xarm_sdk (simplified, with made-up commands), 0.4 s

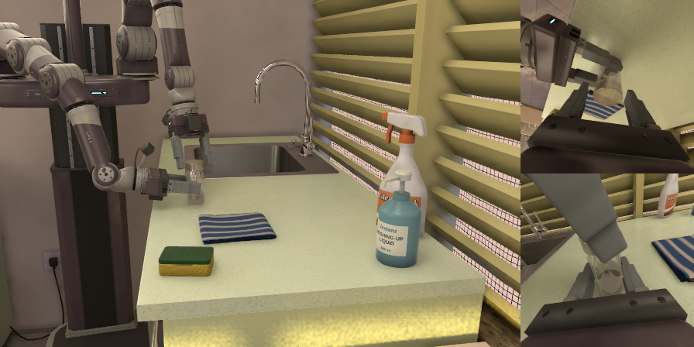R 428 306 962, 0 98 -17, 100 0 -1, 47. L 428 307 1023, 31 10 -95, -31 95 0, 66. Camera 1645 145 1315, -93 26 -26, 27 96 0
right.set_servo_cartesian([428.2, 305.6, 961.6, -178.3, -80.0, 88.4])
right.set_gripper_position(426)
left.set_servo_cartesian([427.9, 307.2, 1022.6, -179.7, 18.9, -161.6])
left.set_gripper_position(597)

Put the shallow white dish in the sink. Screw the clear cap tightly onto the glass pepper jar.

right.set_servo_cartesian([428.6, 305.9, 961.3, -178.0, -80.0, 88.2])
right.set_gripper_position(353)
left.set_servo_cartesian([429.6, 308.8, 1021.0, -180.0, 3.3, -161.7])
